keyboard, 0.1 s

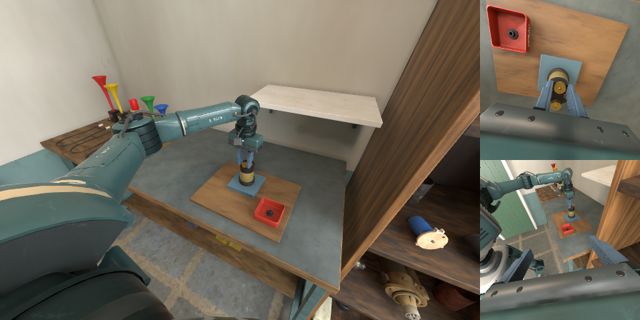R 385 180 82, -67 43 60, 64 -7 76, 110. L 18 397 525, -1 100 0, -86 -1 51, 27. Base. Head 34 36. Camera 537, 0 59 81, 100 0 0

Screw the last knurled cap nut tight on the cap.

L> a1 r7 s2 q4 z9
